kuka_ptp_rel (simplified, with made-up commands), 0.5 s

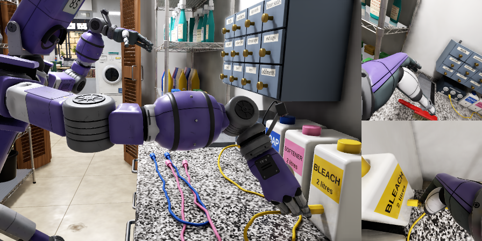R joints 110 60 -73 58 -133 72 -51, 642 -599 53, 63 -1 -77, -33 -91 -26, 0, tips 11 40 123, 16 56 127, 6 45 63, -10 42 56. L joints 99 64 -8 105 91 -85 73, 499 276 388, 27 -82 -51, -95 -30 -2, 96, tips 15 12 123, 21 -106 124, 4 -106 125, -13 -107 122. Torso joints 343. Base. Camera 236 -1006 338, 33 92 -21, 94 -33 2

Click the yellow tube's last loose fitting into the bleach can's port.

R: PTP_REL {A1 0.00, A2 0.72, A3 0.14, A4 0.98, A5 0.13, A6 -0.04, A7 -0.21}
R: GRIP(30.3)
R: SET_thumb({thumb_x -1.7, thumb_y -45.4, thumb_z 8.3})
R: SET_index({index_x -5.5, index_y 50.4, index_z 9.6})
R: SET_middle({middle_x 0.0, middle_y -0.6, middle_z 10.3})
R: SET_ring({ring_x 0.0, ring_y -1.3, ring_z 8.8})
SET_base({forward -0.3, left 0.1, turn_left -0.04})
